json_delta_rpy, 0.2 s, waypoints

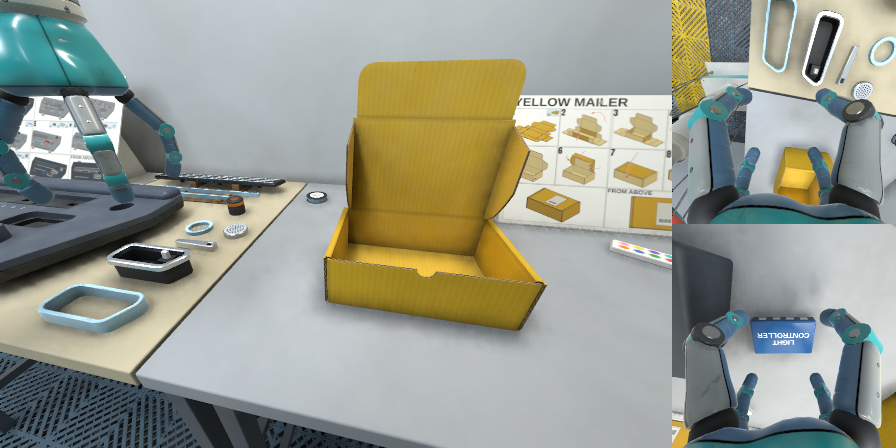R 327 -507 875, 0 1 -100, 52 85 1, 98, tips 0 -55 123, 57 0 123, 0 56 123, -57 0 123. L 405 233 1009, 1 -1 -100, 70 71 0, 91, tips 0 52 123, 52 0 123, 0 -52 123, -52 0 123. Base. Head 0 29. Camera 167 0 1084, 88 0 -48, 0 -100 0

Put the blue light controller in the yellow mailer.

{"right": {"position": {"x": -0.5, "y": 0.3, "z": -26.2}, "rotation": {"roll": -0.1, "pitch": -0.1, "yaw": -0.1}, "grip": 0.73, "thumb": {"thumb_x": 0.0, "thumb_y": 1.0, "thumb_z": 0.0}, "index": {"index_x": -4.9, "index_y": 0.0, "index_z": 0.0}, "middle": {"middle_x": 0.0, "middle_y": -4.9, "middle_z": 0.0}, "ring": {"ring_x": 3.9, "ring_y": 0.0, "ring_z": 0.0}}, "left": {"position": {"x": 0.0, "y": 0.1, "z": 0.0}, "thumb": {"thumb_x": 0.0, "thumb_y": 0.1, "thumb_z": 0.0}, "index": {"index_x": -0.3, "index_y": 0.0, "index_z": 0.0}, "ring": {"ring_x": 0.2, "ring_y": 0.0, "ring_z": -0.2}}, "base": {"forward": -0.2, "left": 0.0, "turn_left": 0.0}, "head": {"pan": -0.1, "tilt": 0.0}}
